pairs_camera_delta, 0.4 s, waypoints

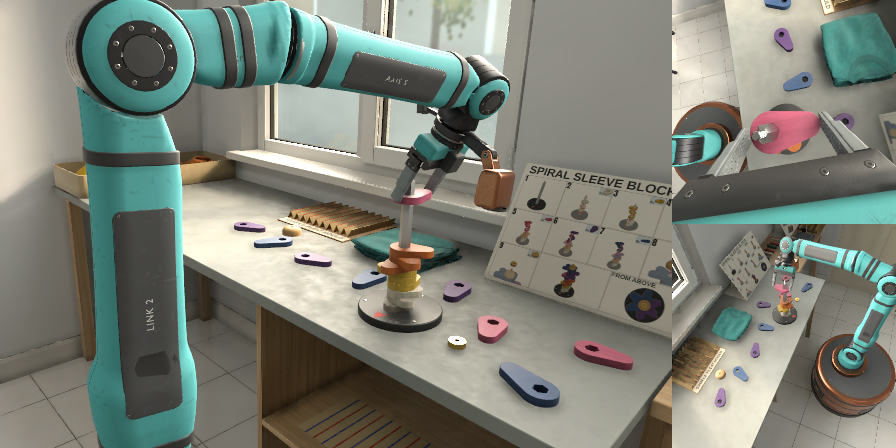R 151 -64 1003, -37 73 58, 71 -18 68, 93. Base. Camera 467, 3 -96 -28

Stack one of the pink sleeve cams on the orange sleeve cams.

position x=+0 y=+84 z=+23 rotation rx=+8.8 ry=-2.3 rz=+8.4 grip=-6 | base forward=+0 left=+0 turn_left=+0.0
